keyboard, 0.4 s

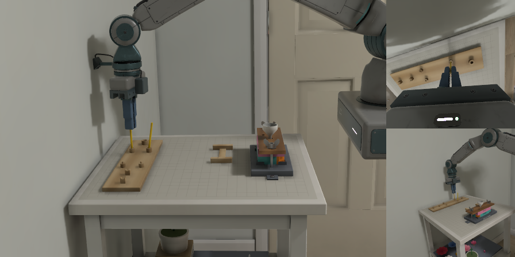R -164 339 1300, -1 100 0, 30 0 95, 4. Base. Camera 1242, -1 26 96, 100 4 0

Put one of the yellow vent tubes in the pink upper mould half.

> d21 r67 s3 q1 z2
